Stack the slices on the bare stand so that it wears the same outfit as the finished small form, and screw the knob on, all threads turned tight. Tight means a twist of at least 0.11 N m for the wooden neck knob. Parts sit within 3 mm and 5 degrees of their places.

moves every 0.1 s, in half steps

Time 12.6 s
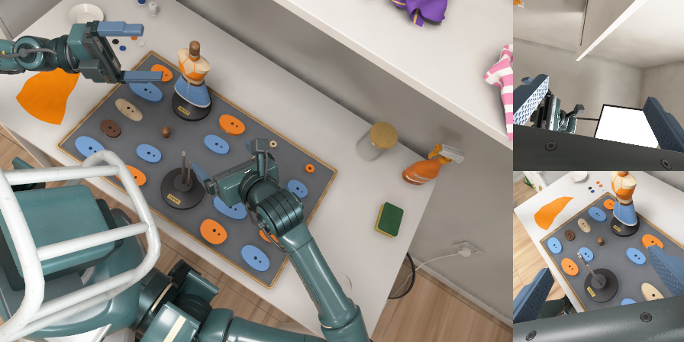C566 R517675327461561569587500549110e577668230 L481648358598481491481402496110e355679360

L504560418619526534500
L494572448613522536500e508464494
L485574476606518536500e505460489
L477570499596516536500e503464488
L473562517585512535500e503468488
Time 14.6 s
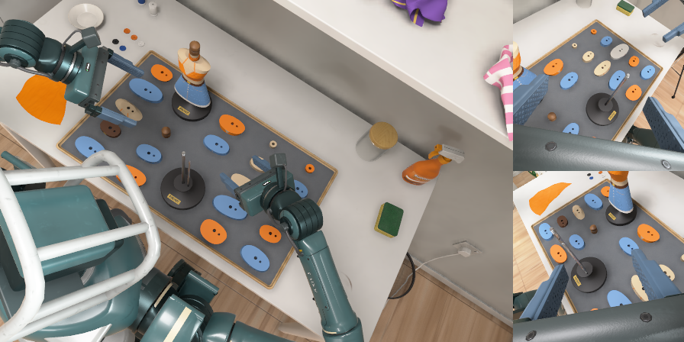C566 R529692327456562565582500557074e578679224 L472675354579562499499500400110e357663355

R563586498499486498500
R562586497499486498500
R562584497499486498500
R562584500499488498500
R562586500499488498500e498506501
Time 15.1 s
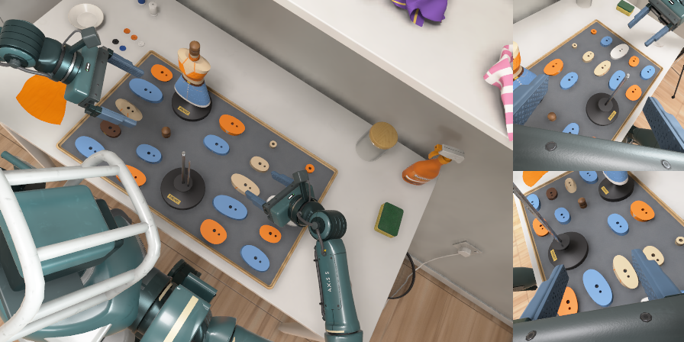C566 R546715326448563558575500567074e578688219 L472675354579562499499500400110e357663355

R563586498499486498500e503502508
R563584498502486499500
R563586498499486498500
R563584498499488498500
R559580499500488497500
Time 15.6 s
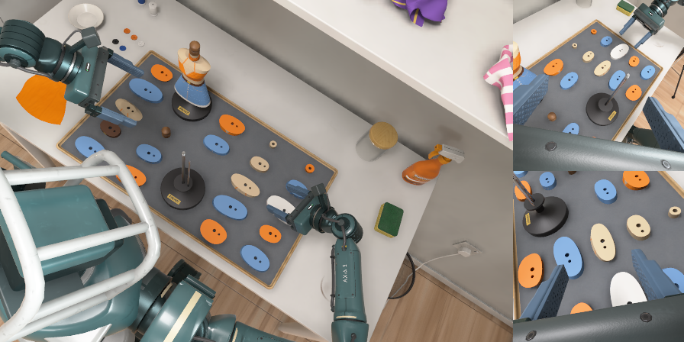C566 R563738326442564550566501575074e579690224 L472675354579562499499500400110e357663355

R553576498500488497500
R543560498499490498500
R533544498499494498500
R517522500
hold
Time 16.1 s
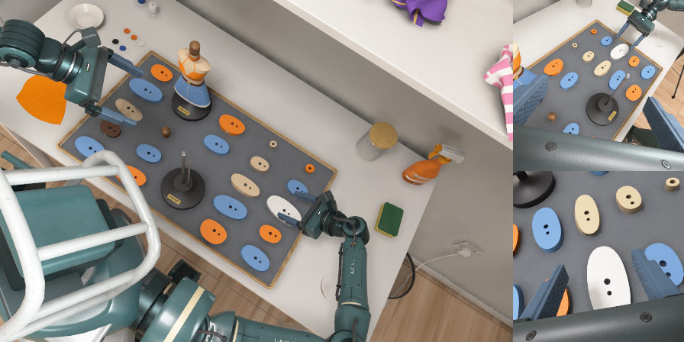C566 R571750325439564546561500579074e581692231 L472675354579562499499500400110e357663355

hold
R500500500
hold
R502506499
R503526500
R501546502
R501552502500498500500
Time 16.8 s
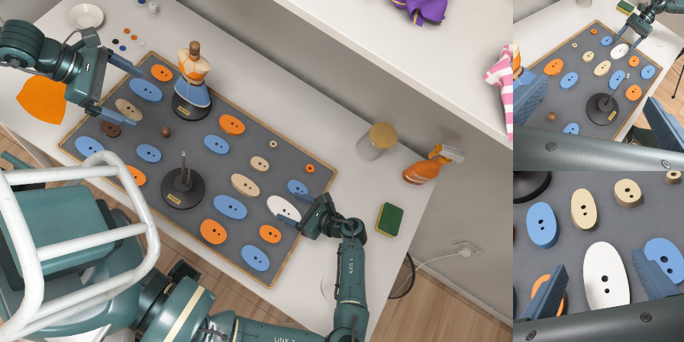C566 R572755325439564546561500579074e581694233 L472675354579562499499500400110e357663355

R501548502
R500538500
R500528500
R500514500
hold
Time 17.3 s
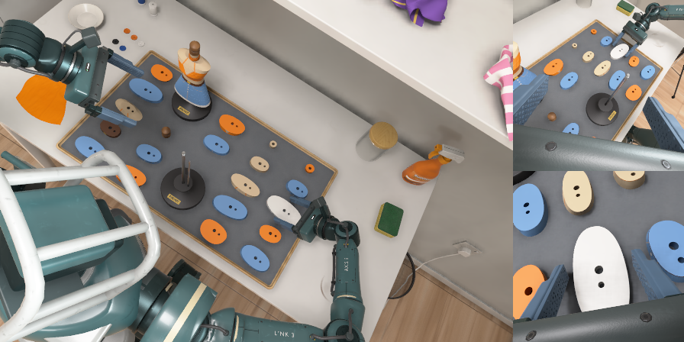C566 R572764325439564546560500580074e582697236 L472675354579562499499500400110e357663355

hold
R500500500500500500496
hold
hold
R500500500500500500496
hold
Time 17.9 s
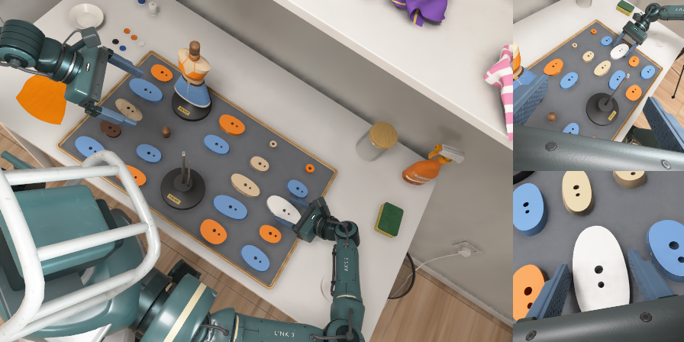C566 R572764325439564546560500580066e582697236 L472675354579562499499500400110e357663355

R500500500500500500496
hold
R500500500500500500496
hold
R500500500500500500496
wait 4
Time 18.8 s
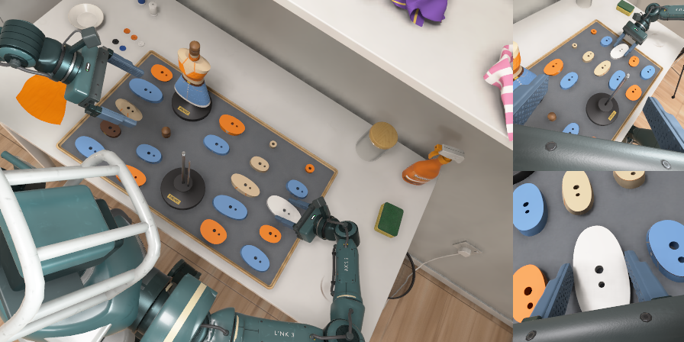C566 R572764325439564546560500580059e582697236 L472675354579562499499500400110e357663355

R497466500e500482490
R493432500
R476412501
R456412497500498500500
R442412498
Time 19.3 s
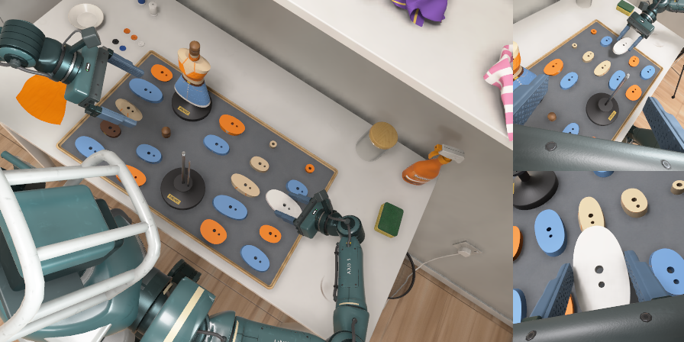C566 R567748325439565546560500580059e581692230 L472675354579562499499500400110e357663356

R432414498501496502500
R427414499
R427414499498496501500
R429416498
R427416499500496500500e498476504
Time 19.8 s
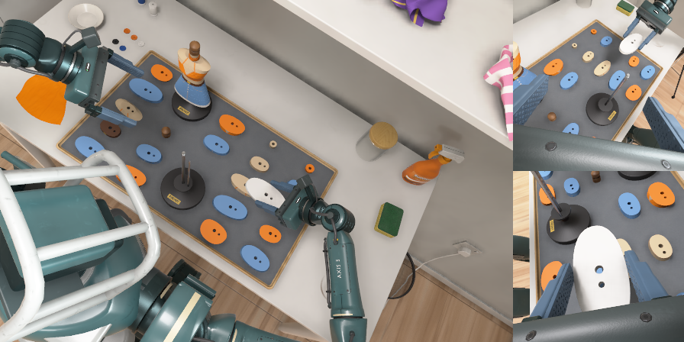C566 R548725325438565544558500581059e580688225 L472675354579562499499500400110e357663356

R427418499501496502500e499474506
R426418500e500474510
R422422498500498500500
R417426499500496500500
R412434498
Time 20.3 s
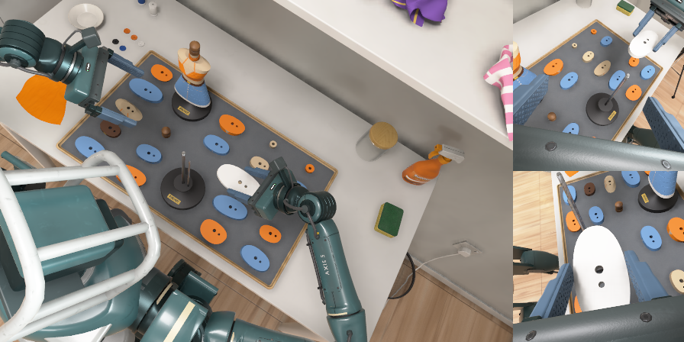C566 R527704325437565543556499583059e580680228 L472675354579562499499500400110e357663355

R407444499500496503500
R404456498
R407470499500496500500e495456541
R423484500500496500500e493458535
R442494498
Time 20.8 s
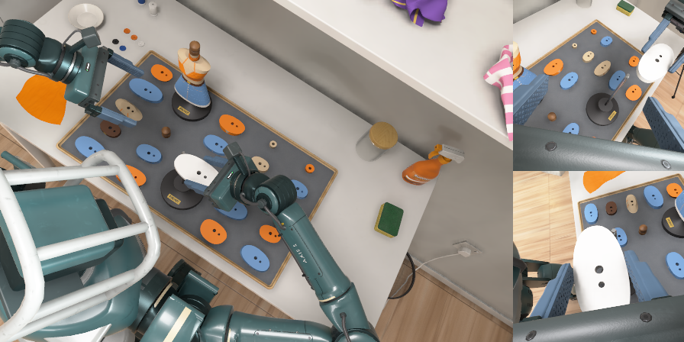C566 R503693324436565541553500585059e579669239 L472675354579562499499500400110e357663355

R469498498501498502500
R490498500
hold
hold
R496502525
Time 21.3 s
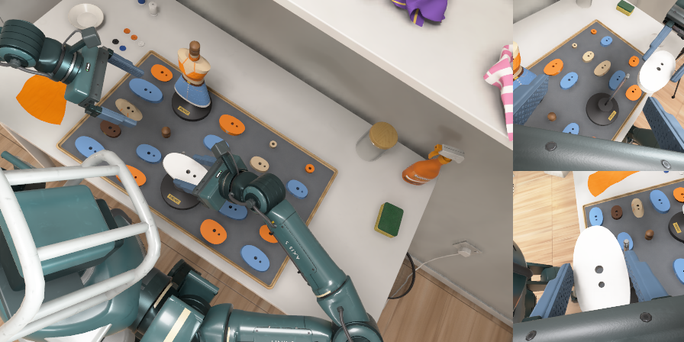C566 R499693324435564540553500585059e578668241 L472675354579562499499500400110e357663355

R491504549
R488506558
R489506553
R493508538
R497512522
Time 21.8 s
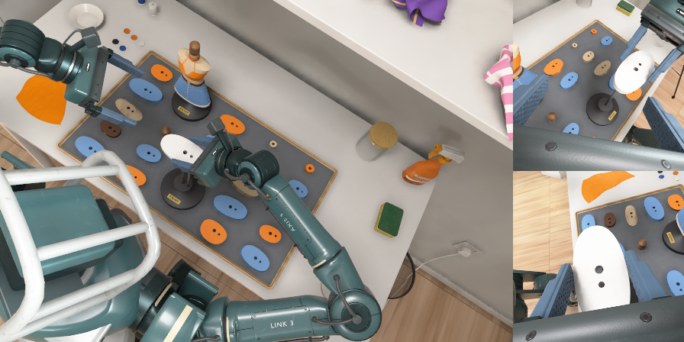C566 R496695337435564540552500585059e577664253 L472675354579562499499500400110e357663355

R500508510
hold
hold
hold
R497500500
R496500501
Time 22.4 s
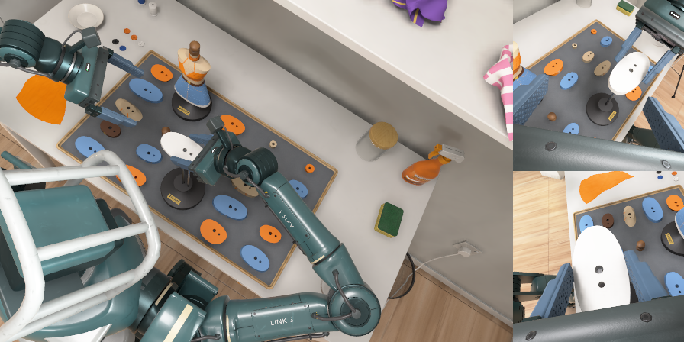C566 R496696338435564540553500585059e577665255 L472675354579562499499500400110e357663355

R496504501
R497508500
R500510500
R500510500
R500510500
